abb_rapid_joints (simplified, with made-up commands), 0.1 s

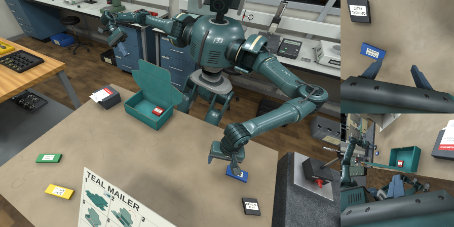R joints 114 94 -101 105 -42 81 -9, 374 -344 279, 16 76 -63, 44 -63 -64, 0. L joints 92 59 -101 88 -87 84 56, 487 361 101, -4 0 -100, 46 -89 -2, 78. Torso joints 433. Base. Camera 860 387 719, -53 -43 -74, -65 76 3
T_ROB_R: MoveAbsJ [114.1,94.0,-101.3,105.0,-42.3,80.8,-9.3], v10, fine, tool0;
T_ROB_R: g_MoveTo 0.0;
T_ROB_L: MoveAbsJ [92.4,59.2,-100.6,87.9,-87.2,83.5,56.0], v10, fine, tool0;
T_ROB_L: g_MoveTo 77.9;
Set_torso [433.3];
Set_base [0.0,0.0,0.0];

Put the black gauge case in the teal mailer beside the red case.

T_ROB_R: MoveAbsJ [113.9,94.1,-101.5,105.1,-42.4,80.5,-9.6], v10, fine, tool0;
T_ROB_L: MoveAbsJ [91.9,61.0,-101.3,78.9,-86.9,82.4,48.2], v400, fine, tool0;
T_ROB_L: g_MoveTo 80.7;
Set_torso [435.8];
